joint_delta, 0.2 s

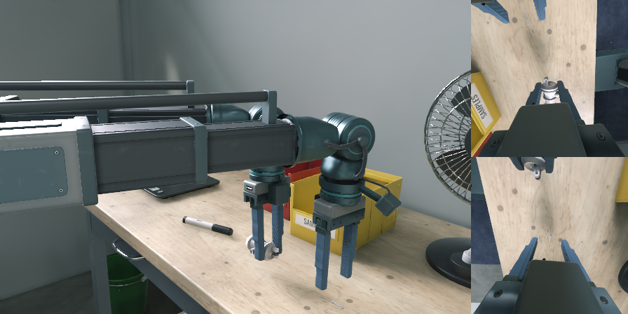R joints 17 111 111 0 -90 -103, 647 -349 54, 0 0 -100, 100 -6 0, 50. L joints -33 141 141 4 -88 -60, 620 -219 55, -1 -8 -100, -100 4 1, 32. Torso joints 702. Camera 134 -717 425, 61 75 -27, 78 -63 1

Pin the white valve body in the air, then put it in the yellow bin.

R500500500500500500470 L522497497587503456490
